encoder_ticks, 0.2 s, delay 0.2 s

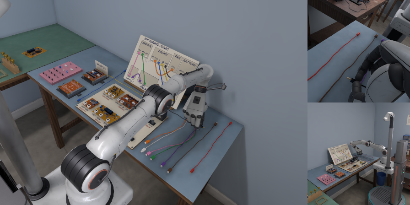R joints 0 71 33 -76 144 116, 700 -109 855, 4 -25 -97, -98 -18 1, 0, tips 27 51 156, 28 74 158, 9 64 89, -14 61 79, -31 60 72. Torso joints 497. Base. Camera -134 -354 1719, 62 42 -66, 63 -77 11
2049,2858,2421,1181,3686,3371,0,27,51,156,28,74,158,9,64,89,-14,61,79,-31,60,72,497,0,0,2048

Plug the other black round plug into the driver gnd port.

2062,2985,2205,965,3933,3146,0,31,79,139,32,50,141,9,64,89,-15,62,78,-31,60,72,504,0,0,2048
